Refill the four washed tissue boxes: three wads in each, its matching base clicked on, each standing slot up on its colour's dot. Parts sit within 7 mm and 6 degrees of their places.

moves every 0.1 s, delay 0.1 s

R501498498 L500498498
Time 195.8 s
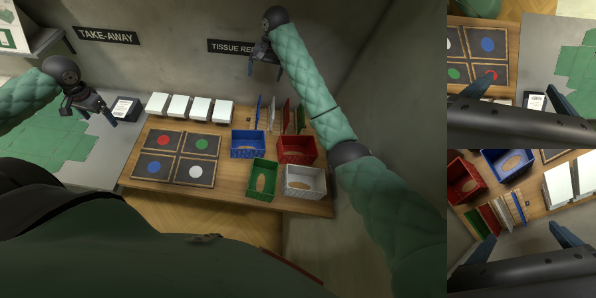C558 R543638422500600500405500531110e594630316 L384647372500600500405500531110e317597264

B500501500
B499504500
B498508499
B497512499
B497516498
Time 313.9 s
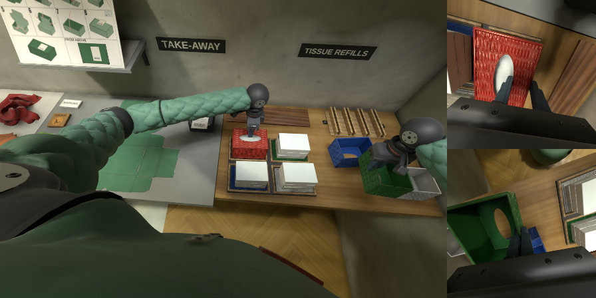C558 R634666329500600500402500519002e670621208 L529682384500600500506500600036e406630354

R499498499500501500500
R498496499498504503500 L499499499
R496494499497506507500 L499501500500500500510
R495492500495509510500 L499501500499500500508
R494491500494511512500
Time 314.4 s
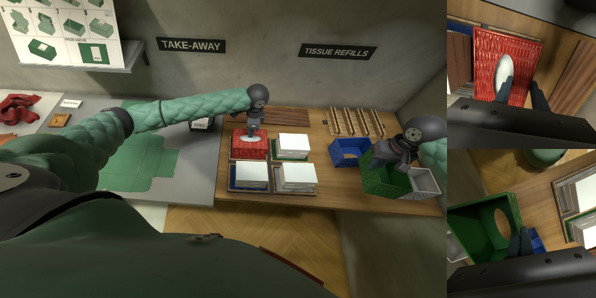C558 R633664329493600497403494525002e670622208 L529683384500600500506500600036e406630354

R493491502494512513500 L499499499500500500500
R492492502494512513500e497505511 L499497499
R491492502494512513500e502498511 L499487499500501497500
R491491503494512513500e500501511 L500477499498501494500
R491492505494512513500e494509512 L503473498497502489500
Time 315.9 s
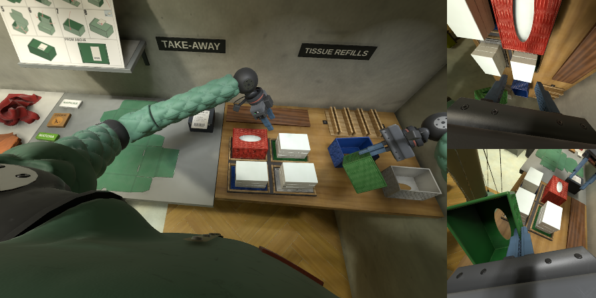C558 R621655338424565497462459583002e660635214 L551659378558578476525510596058e401637346

R491493508494512513500 L529487490495504481500
R491493508494512513500 L529486490495504481500
R492492507494511513500 L528486490495505482500
R492492507494512514500 L529486489495505482500
R492492508494512514500 L528487489495504481500
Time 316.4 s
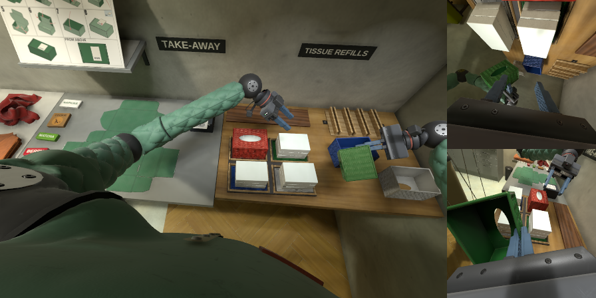C558 R617652342411546509490463593002e654642212 L567652373578552464537509592058e411648339

R492492508494512513500 L527488488495504481500
R492492508494512513500 L526488487494504481500
R492493509494512513500 L526490486494504482500
R493493509494512513500 L525491486495504482500
R493492509494512513500 L522492488496503484500
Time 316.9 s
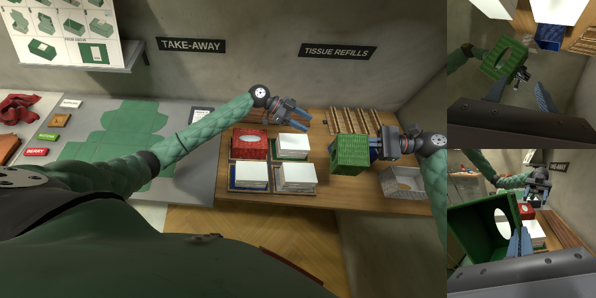C558 R613648348407523528522477595002e645650209 L583647365587516453547504588058e429661326

R493493508494511513500 L517494489496503487500
R493493508494511513500e479517499 L512495491497502490500
R494493508494511512500 L509496493498501493500
R495494506496509510500
R496495504497507508500 L500498498
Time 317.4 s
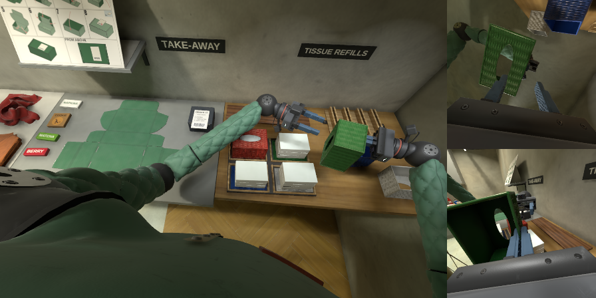C558 R611646353410507543542492590002e637656206 L590645362586500450550500586058e438666320

R496496504497506507500
R497496504497505506500
R498496502498503504500
hold
hold
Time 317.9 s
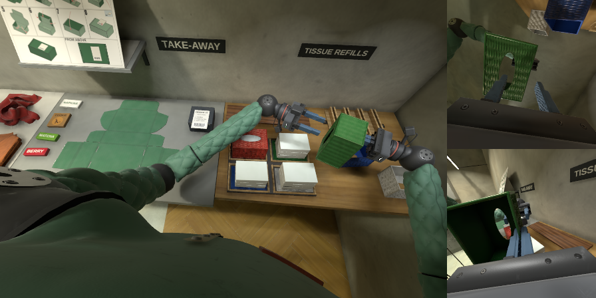C558 R610645355414500550550501586002e632660204 L590645362586500450550500586058e439666319

hold
L508498494
L517498489e516498503
L519498488
L514498491
L507498494
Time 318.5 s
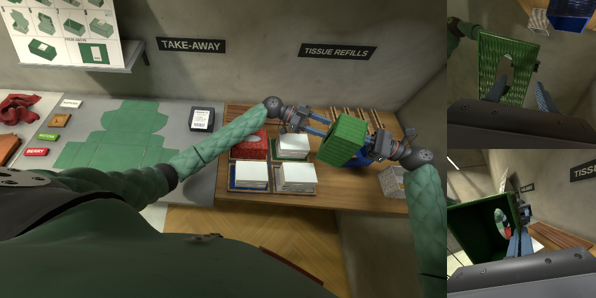C558 R610645355414500550550501586002e632660204 L596645358586500450550500586058e443666319

hold
hold
L497499500500500499462
hold
L499498499500500500500
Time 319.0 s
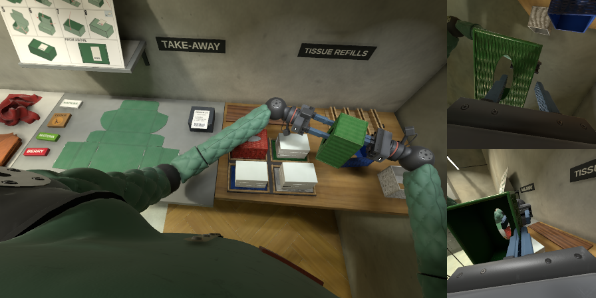C558 R610645355414500550550501586002e632660204 L597645357586499450550500586052e444667319

hold
hold
hold
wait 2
R498499499500500500524
hold
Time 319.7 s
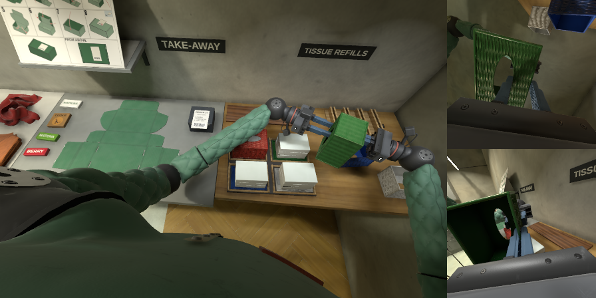C558 R610645355414500550550501586002e632660204 L597645357586500450550500586036e444666319

hold
hold
R504498496500500499500 L494499502500500501500
R512499491500500498500 L487500506501499503500
R517500489499499494500 L483500509502498508500
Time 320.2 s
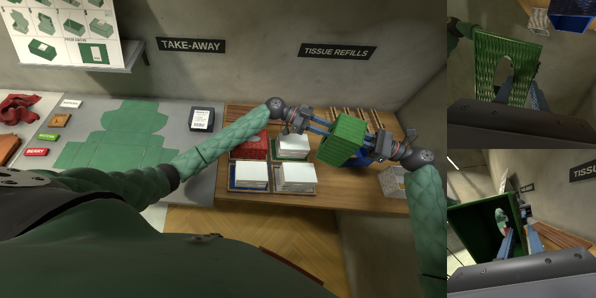C558 R612645354414500550550501586026e632660203 L596645358587501450550500587036e443666319

R514503490497497488500 L485501508504497513500
R512504492496495484500 L488502508505496517500
R511507494496495483500 L489503508505496518500
R512508495496495482500 L489502509505496518500
R510509495496495482500 L490502509505496518500
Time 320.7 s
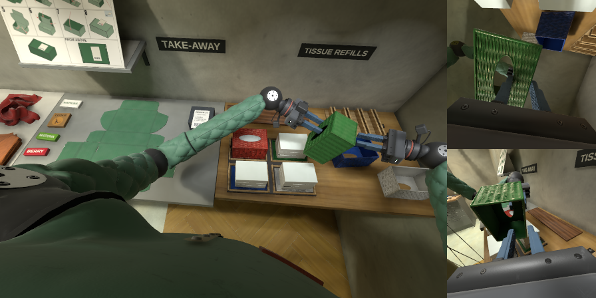C558 R619648350413524544544494590026e644650201 L590647363586528457543506590036e432659331

R510510496496495482500 L490502510506496518500
R510511497496495483500 L491501510506496518500
R510512498496495483500 L491501511505496518500
R510513500496495482500 L492500511505496518500
R510514500496495482500 L491501512505496518500
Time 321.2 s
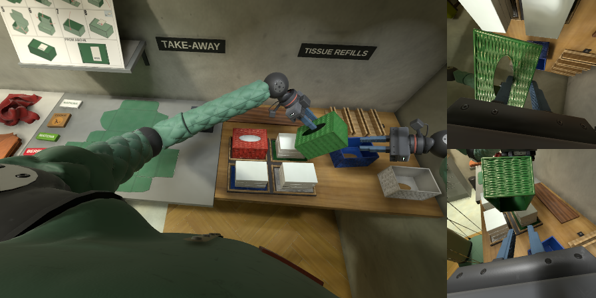C558 R625655348422553533533489594026e657638204 L586649369574559468534509594036e428646345

R510514500495495482500 L491500513505496518500
R510514500495495482500 L492501513505496518500
R510514501496495482500 L492501512506496518500
R511514501496495482500 L492502511506495518500
R511513501496495482500 L492502509505495518500
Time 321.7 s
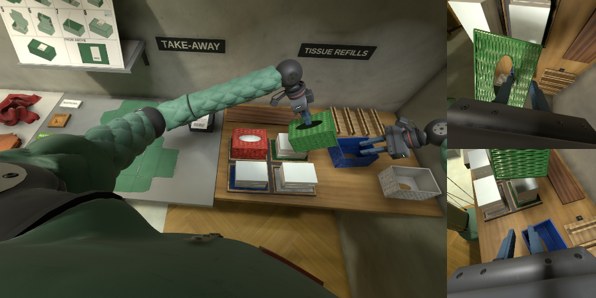C558 R631663349441578521520489597026e664629210 L582651376552583480523508597036e432633357

R511513501496494482500 L493504507505496519500
R511513500496494482500 L493505506505496519500
R511513500496495482500 L493506506506496518500
R511513501496495482500 L493507504505496517500
R511512501496495482500 L494507502505496517500
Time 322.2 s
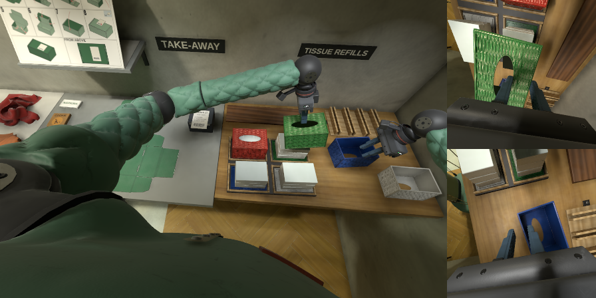C558 R638672349467594510507492599026e667624217 L579655380523597493513504599036e441623365

R511511501496496483500 L494507501504497515500
R510509501497496485500 L496505501504498512500
R508507501497496488500 L497504500502498508500
R506505500498497489500 L497501499501499504500
R504504500499498491500
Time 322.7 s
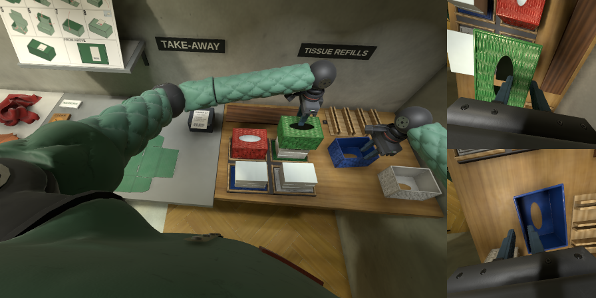C558 R643678350493600502498498600026e668623223 L577658380501600500507500600036e451618367

R502502499499498494500
hold
hold
hold
hold
R499509500500501500500 L499508500500499500500
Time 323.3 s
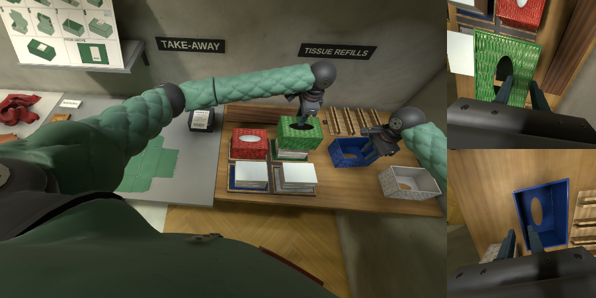C558 R645679350500600500496500600026e668622225 L577658380501600500507500600036e451617367

R499519500 L499519500
R498523499499500500500 L499528499e506508495
R499521499 L499530498501500500500
R499517500 L499528498501500501500
R500512499500500500474 L500524497502500501500
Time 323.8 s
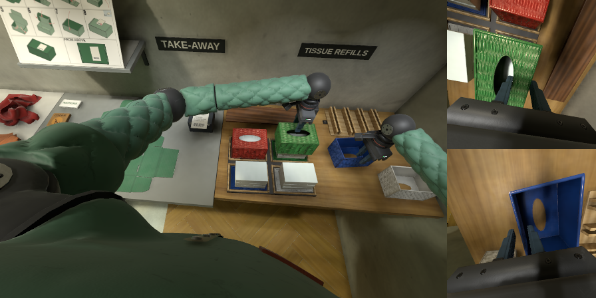C558 R645689350500600499496501600026e666626225 L577671380500600500506500600036e451621365

R499505499 L501518496503500501500
L501514495503500502500
L500509496502500501500
L499506498
L496503500
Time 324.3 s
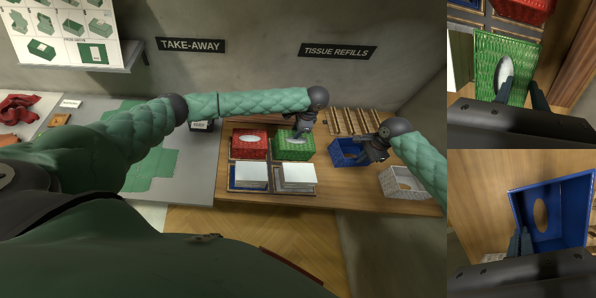C558 R645692351500600500496500600002e665627226 L578680379498600505507496600036e453624363

L495500500
L494499499500500498500
L496500499500500497500
L497500501
L499499504
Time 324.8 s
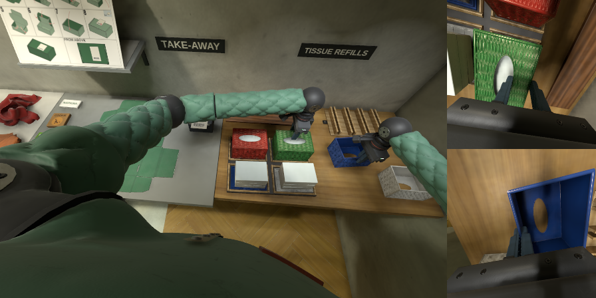C558 R645692351500600500496500600002e665627226 L576681379501600504506496600036e450625363

L500500504498500500500
L500501503497500500500
hold
L499499500499500500500
hold
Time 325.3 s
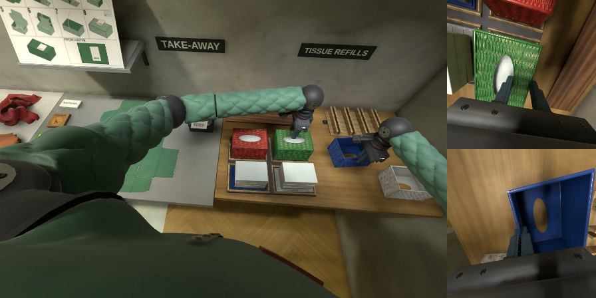C558 R645692351500600500496500600002e665627226 L577682381500600501507499600036e451625362

hold
R499485499 L499501499
R499471499 L499503499
R499460500 L499505499
R500457500 L499507499
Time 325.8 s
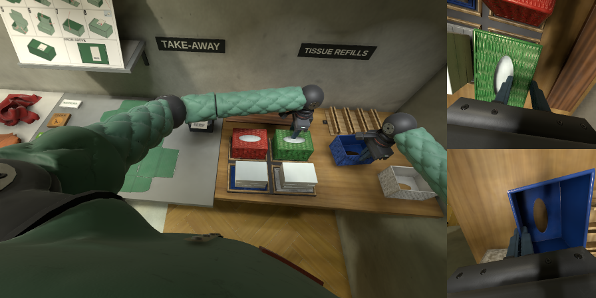C558 R645685351500600499496501600002e666625226 L577682381500600500507500600036e451625363

R500459500e507488507 L499510499
R499465499 L498512499
R499472500 L498514498
R499481500 L499514498
R500490500 L499509499
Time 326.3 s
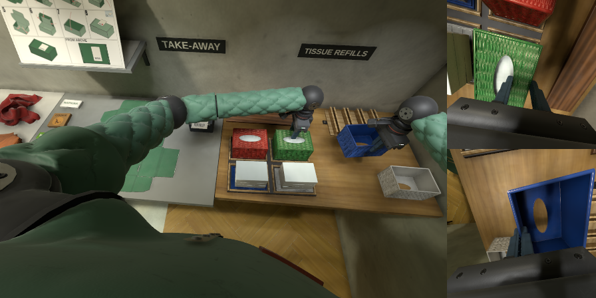C558 R646667351500600499496501600002e671619228 L578683382500600501506499600036e452626363

R500495500 L499504498
L499500498
L499496498
hold
L498496498
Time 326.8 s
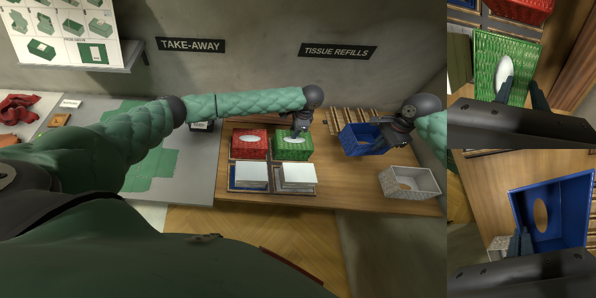C558 R645666350500600499496501600002e670618227 L577682381500600500506500600036e451625362

hold
R498498499501500500500
hold
hold
hold
R498498499
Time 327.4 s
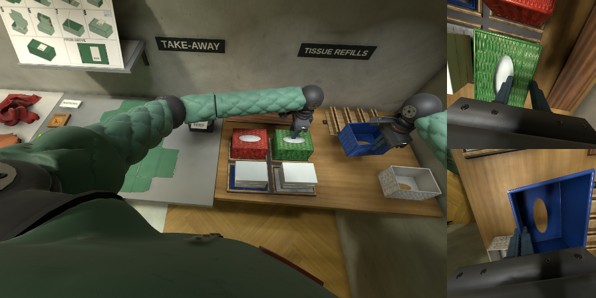C558 R645666350500600500496500600002e670619227 L577682381500600500506500600036e451625362

hold
R495497498501501502500 L499498499
R490495496502503507500 L499499500
R485494493503504512500 L499500500500500500510
R482493492504504514500 L498499499500500500508
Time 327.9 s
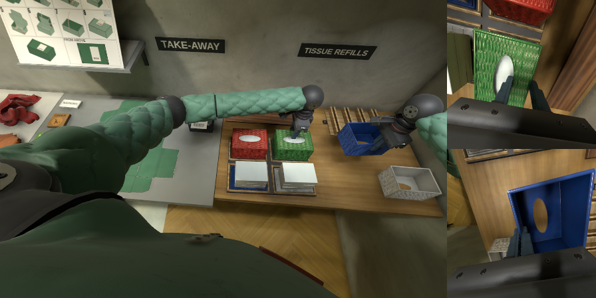C558 R643665350495600501498499600002e670619225 L577682381500600500506500600036e451626362

R479493492504504516500
R478492492504505517500
R478492492504505518500 L499494500499501499500
R478491492505505518500 L500484499499501496500
R476491491505506519500 L501478499498502492500
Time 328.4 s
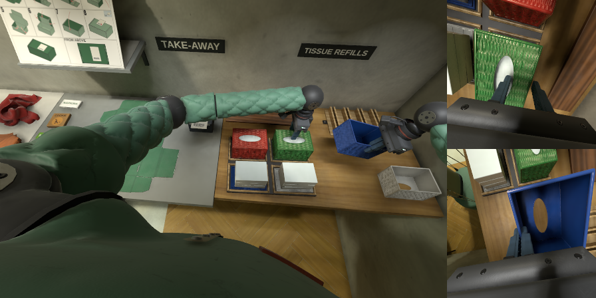C558 R632662346464592511509492599002e668623213 L577681381501600500507500600044e450625363

R477491491504506518500 L502479498496503487500
R477490491504505519500 L502480497495504483500e482505497
R478490492505505519500 L502481496495504481500
R478490491505505519500 L502481495494504481514
R478490491505505518500 L502481495494504481500
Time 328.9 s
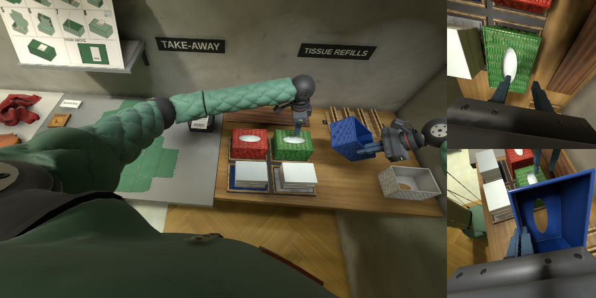C558 R622658342439576522521489597002e664628205 L578671380524597493513504599044e440627362

R479489492504505518500 L501480494494505482500
R479490492504505519500 L501481493495505481500
R479489491505506519500 L500481491495504481500
R479489491505506518500 L499481491494504481500
R479488491505505518500 L498480490494504481500
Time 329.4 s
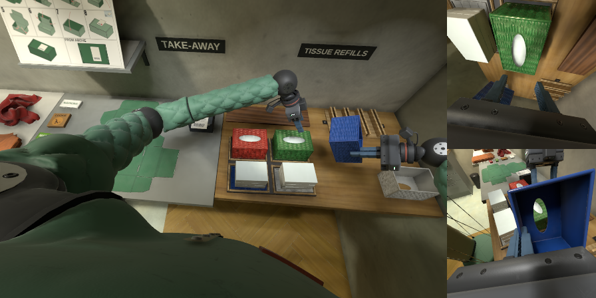C558 R610653338419547536535490593002e652640191 L580661377556580479524509597058e427636354

R480489491504505518500 L498482489494504482500
R481489491504505518500 L499483488494504481500
R482489492505505518500 L501484488495505481500
R484490493504504516500 L503486488495505481500
R487492494503503512500 L505487488494504482500
